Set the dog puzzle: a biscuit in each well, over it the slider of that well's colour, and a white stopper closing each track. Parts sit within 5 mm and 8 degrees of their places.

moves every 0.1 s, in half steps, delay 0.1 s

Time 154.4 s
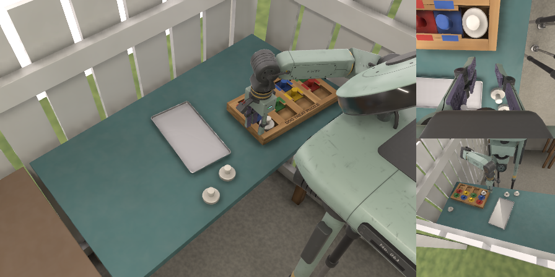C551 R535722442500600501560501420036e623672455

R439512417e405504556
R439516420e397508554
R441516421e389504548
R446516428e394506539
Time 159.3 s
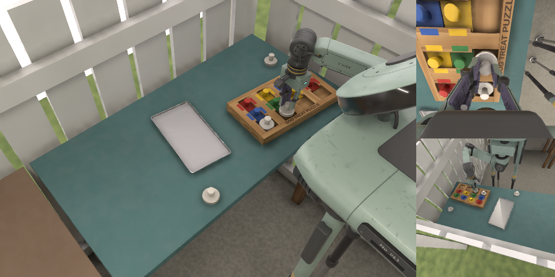C551 R568726475499600500560500420021e648683435

R500518500
R500512500500500500510
R500506500500500500507
hold
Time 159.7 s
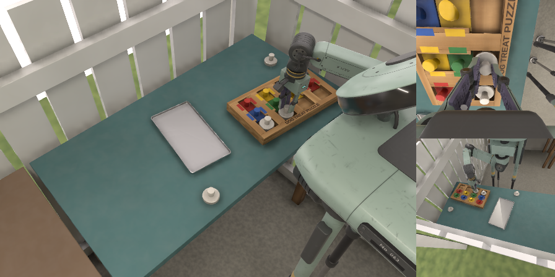C551 R568729475500600500560500420021e649685436

hold
R500498500500500500508
R498486499
R494472492
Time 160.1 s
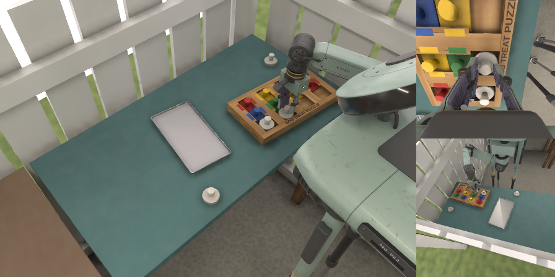C551 R568729474500600500560500420030e648684436

R478468473
R461472454
R445478432
R434486418
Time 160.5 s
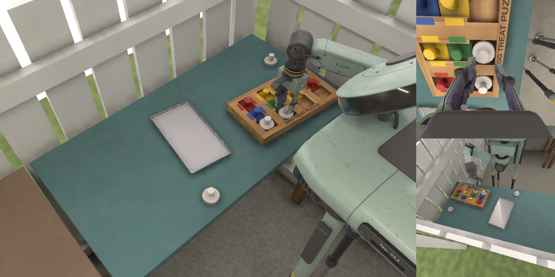C551 R563723468500600500560501420036e645679437

R427494412e459454523
R426498411e451456530
R426502411e443480552
R426506411e430488561
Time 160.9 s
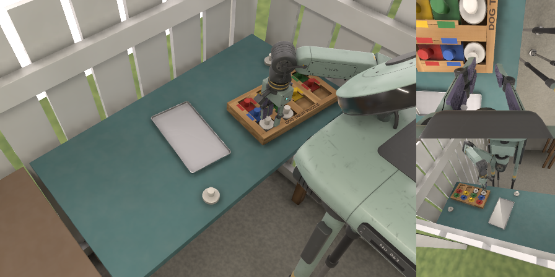C551 R548721449500600501560500420036e635671444

R424508410e413500575
R426508408e396508582
R426510408e379510581
R426512411e364512574
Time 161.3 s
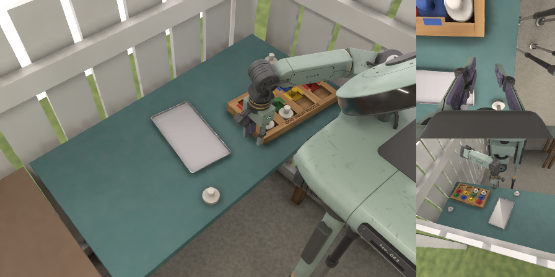C551 R532723431500600501560500420036e614670460

R426512411e353508559
R423512408e339510547
R424512410e331514532
R426510411e334518517
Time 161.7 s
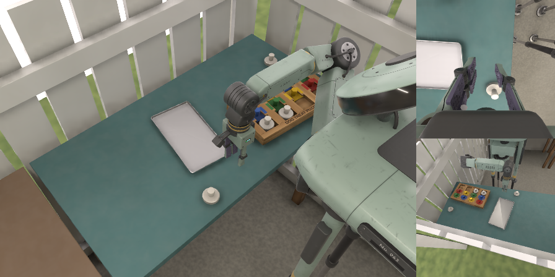C551 R517725412501600501560500420036e581672470

R432510419e351514500
R445510432e388500487
R459508452e422500487
R476504472e454508492
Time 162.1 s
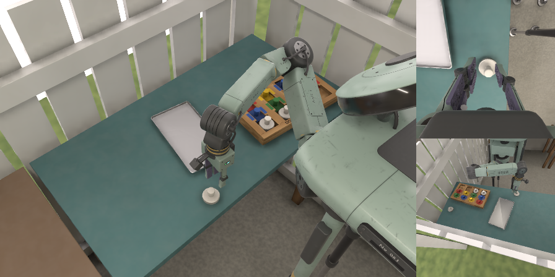C551 R504727396501600501560500420036e556672468

R488502487e479508498
Re494504500
hold
hold
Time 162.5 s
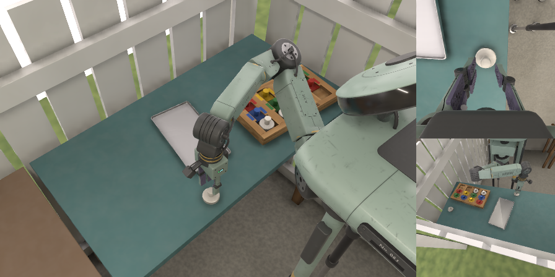C551 R502728394500600500560500420036e553673468

hold
hold
R502518501
R502534501
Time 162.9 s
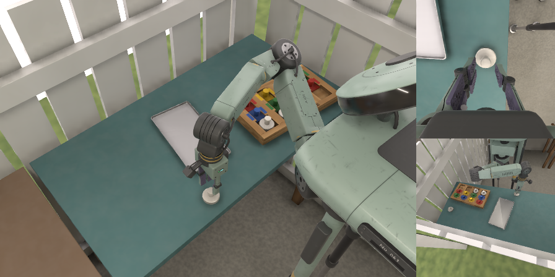C551 R502728394500600500560500420036e553673468

R500538503
R500528500500500500481
R500518500
hold
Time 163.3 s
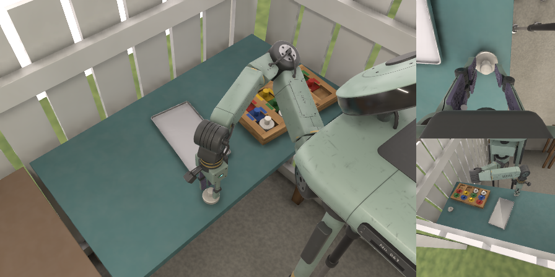C551 R502735394500600500560500420033e552676469

hold
hold
hold
R502500501500500500494
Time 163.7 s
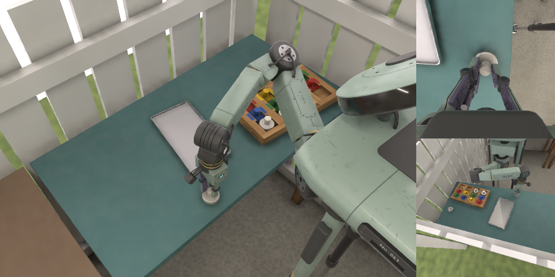C551 R502735394500600500560500420022e552676469

R508494509
R517488520
R536480541
R555478559
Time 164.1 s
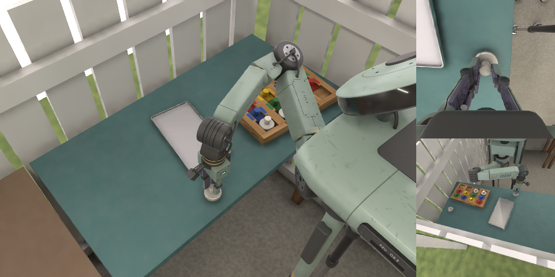C551 R506733398500600500560500420022e560677471

R566474574
R573472580
R574470583e646514495
R575470582e655494474
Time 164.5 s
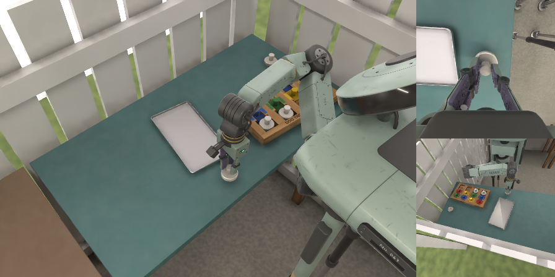C551 R519728412499600499560500420022e579683474

R576468583e656492459
R576468583e647492444
R575468585e643478424
R577468586e629472413
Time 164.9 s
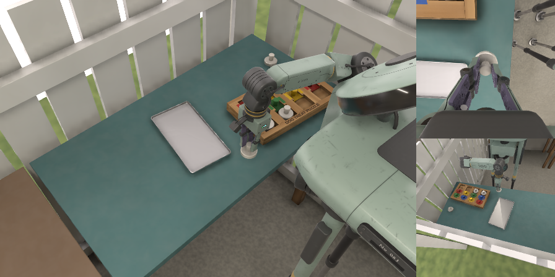C551 R536721432499600500560500420022e619681462

R574470583e606478415
R575474585e590488419
R577478586e574490421
R575480585e559484424
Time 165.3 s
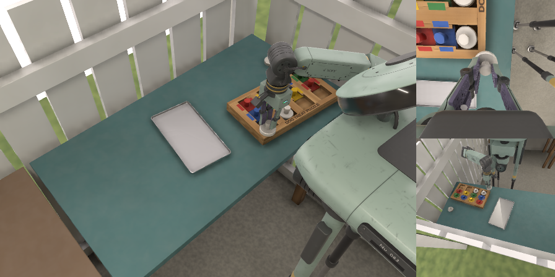C551 R550716447499600499560500420022e635679449

R575484585e548486434
R575490585e536486442
R574498583e529494454
R575506585e521502466
